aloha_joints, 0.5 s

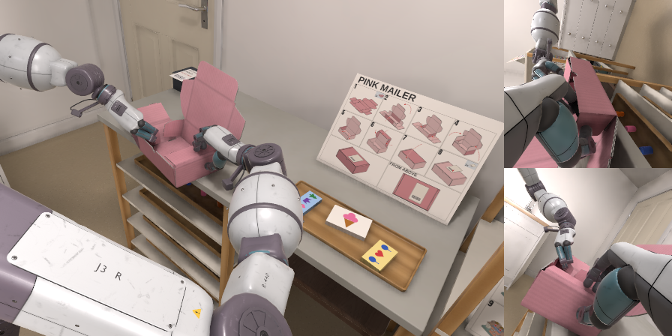R joints 66 48 -51 96 129 -46 -78, 688 -87 72, 10 62 -78, 13 77 63, 38, tips 21 29 154, 29 87 154, 6 87 154. L joints 81 61 -76 115 76 -24 -66, 674 132 41, 65 -16 -74, 16 98 -7, 0, tips 24 -46 132, 28 -64 135, 9 -55 79. Torso joints 417. Base. Camera 135 -665 641, 64 47 -60, 64 -76 9
[1.413, 1.062, -1.332, 2.014, 1.324, -0.420, -1.144, 0.00, 0.024, -0.046, 0.132, 0.028, -0.064, 0.135, 0.009, -0.055, 0.079, 1.151, 0.846, -0.888, 1.675, 2.260, -0.796, -1.359, 0.32, 0.021, 0.029, 0.154, 0.029, 0.087, 0.154, 0.006, 0.087, 0.154, 0.417, 0.000, 0.000, 0.000]

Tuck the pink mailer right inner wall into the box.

[1.411, 1.057, -1.331, 2.010, 1.309, -0.420, -1.132, 0.00, 0.027, -0.063, 0.124, 0.032, -0.048, 0.124, 0.009, -0.055, 0.079, 1.417, 0.867, -1.159, 1.733, 1.904, -0.785, -0.945, 0.31, 0.021, 0.029, 0.154, 0.029, 0.087, 0.154, 0.006, 0.085, 0.155, 0.417, 0.000, 0.000, 0.000]
